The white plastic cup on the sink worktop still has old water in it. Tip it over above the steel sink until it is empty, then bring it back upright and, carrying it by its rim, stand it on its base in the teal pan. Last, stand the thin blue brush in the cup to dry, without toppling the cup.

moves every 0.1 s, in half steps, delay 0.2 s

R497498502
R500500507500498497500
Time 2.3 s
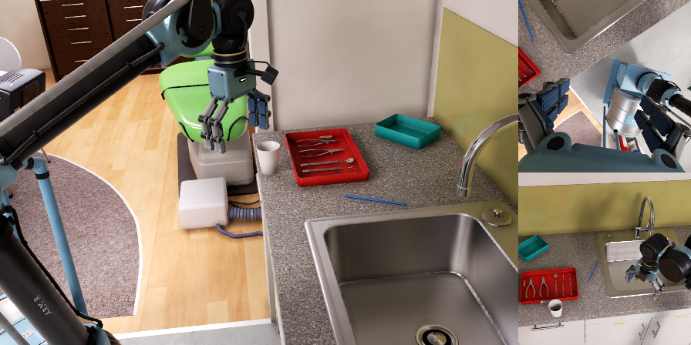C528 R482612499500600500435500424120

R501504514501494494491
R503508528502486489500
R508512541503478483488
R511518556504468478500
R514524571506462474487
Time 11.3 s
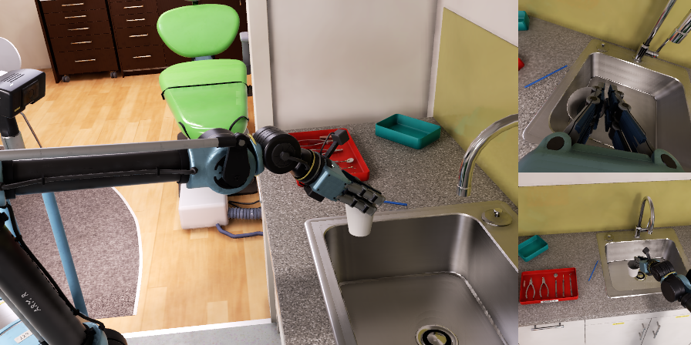C528 R551647483574565517524498403009

R544498438452502512500
R537500456452502512500
R529502472451502511500
R522506486454500511500
R518506494454500511500
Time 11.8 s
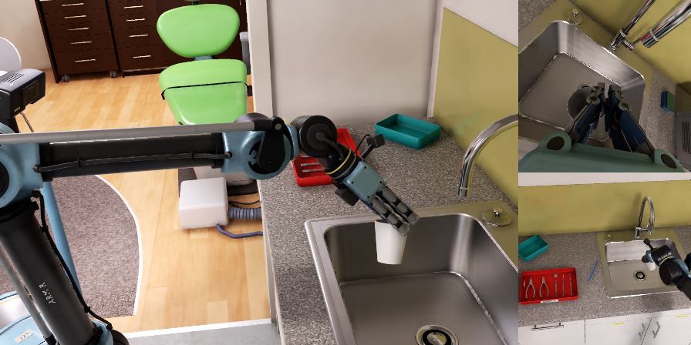C528 R561647468567573486525461411009

R512504503457502512500
R510504510458502511500
R507506517461500511500
R505506521461500511500
R504506522463500510500
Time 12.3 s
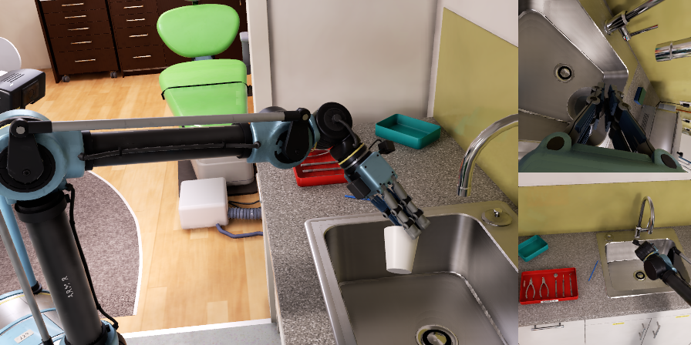C528 R565649468560569459530433432009

R504508522463500510500
R504510522463500510500
R505508524463500510500
R504508522463502510500
R504510522463502510500
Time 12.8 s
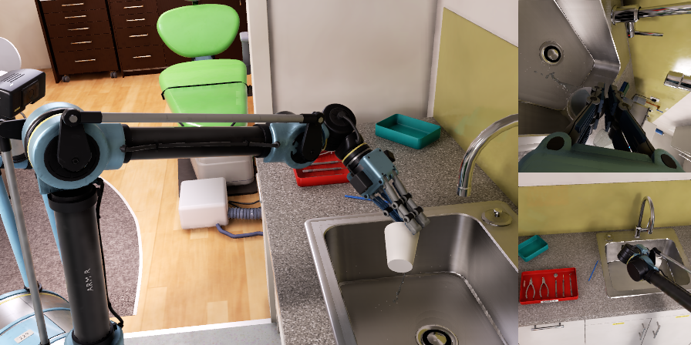C528 R566651473554556437537417458009

R504512519463500510500
R502514520463500510500
R504512519463500510500
R504512519465500510500
R502510516471500508500
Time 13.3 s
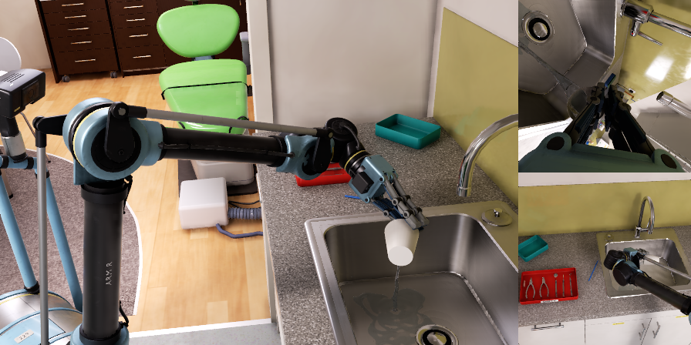C528 R568654478550536421544411488009

R502508513477502506500
R501506509484502505500
R500504507490500503500
hold
R498498504498500501500
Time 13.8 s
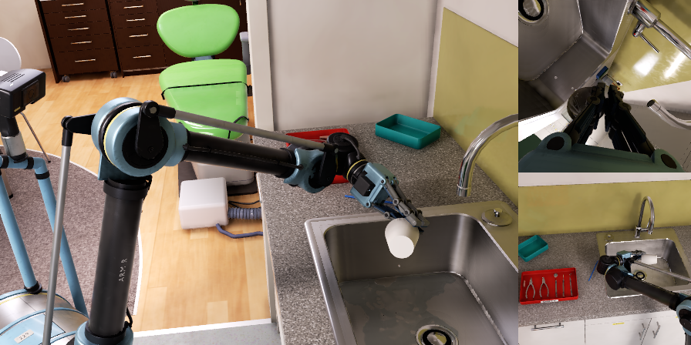C528 R569657481548522415549413505009

hold
hold
hold
hold
R500498500
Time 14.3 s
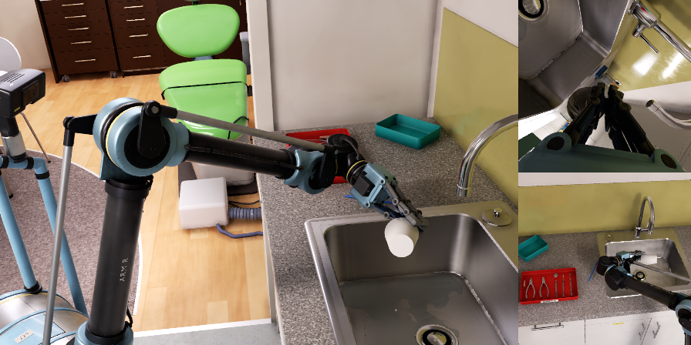C528 R569657481548522415550413505009

hold
hold
hold
R497494500503500498500
R498492497510500497500
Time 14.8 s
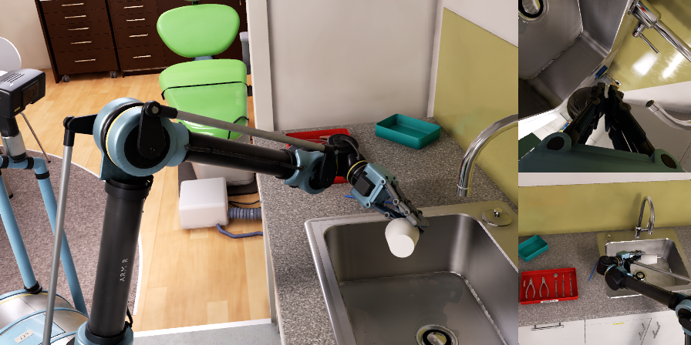C528 R569657481548522415550413505009

R496488491521500495500
R493482487531500492500
R493476483543498488500
R494474482549498486500
R495470486554500486500
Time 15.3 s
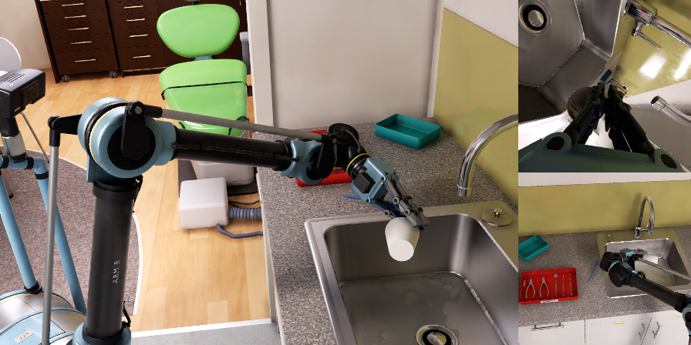C528 R568653478550538422544412485009

R495468494555500484500
R498470501557498483500
R500470510558498485500
R504474526558498485500
R509478543557496486500
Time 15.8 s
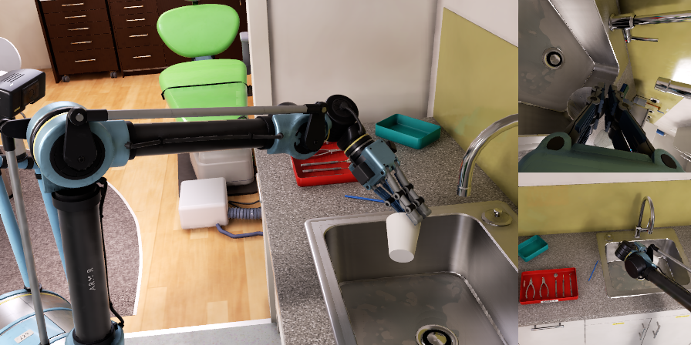C528 R568646476557565449533425442009

R518486566557494486500
R524494584556492489500
R529502605556490489500
R532504620556488489500
R534506629556486489500
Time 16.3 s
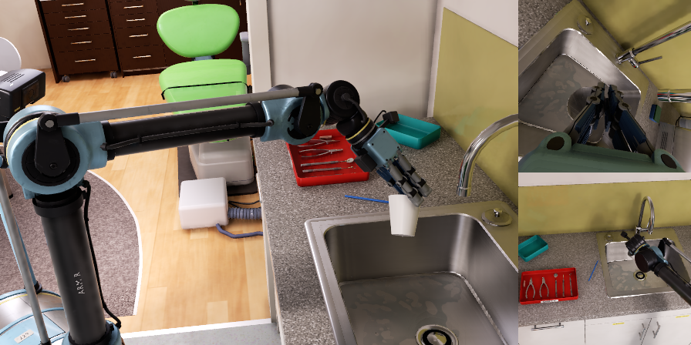C528 R573644495566575489530460413009

R534508629556486492500
R534508629551486492500
R536506627546486492500
R534506629537486493500
R534506629526484496500
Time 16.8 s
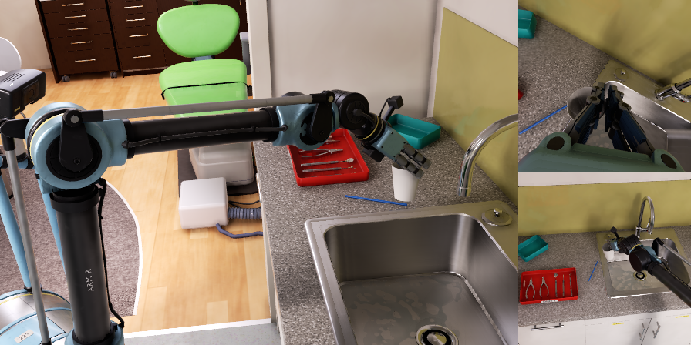C528 R582646528570565530539501408009

R534504629515484497500
R533504627508486497500
R532504630503486500500
R534504629500486500500
R534504629500486500500
